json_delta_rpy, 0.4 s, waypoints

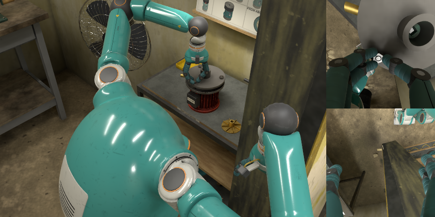R 182 -344 301, 0 0 -100, 0 100 0, 126, tips 0 -75 146, 12 74 147, -12 74 147. L 414 240 178, -1 0 -100, 84 -54 -1, 6, tips 0 11 145, 12 -13 146, -12 -12 146. Base. Camera -272 -660 1024, 38 64 -66, 85 -53 -3

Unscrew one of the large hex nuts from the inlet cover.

{"right": {"position": {"x": -0.2, "y": 0.2, "z": 0.1}}, "left": {"position": {"x": -0.4, "y": 4.0, "z": -0.7}, "rotation": {"roll": 0.3, "pitch": -0.3, "yaw": 52.2}, "grip": 0.00, "thumb": {"thumb_x": 0.0, "thumb_y": -8.0, "thumb_z": -3.1}, "index": {"index_x": 0.0, "index_y": 4.0, "index_z": -1.5}, "middle": {"middle_x": 0.0, "middle_y": 3.2, "middle_z": -1.1}}, "base": {"forward": -0.2, "left": -0.1, "turn_left": 0.0}}
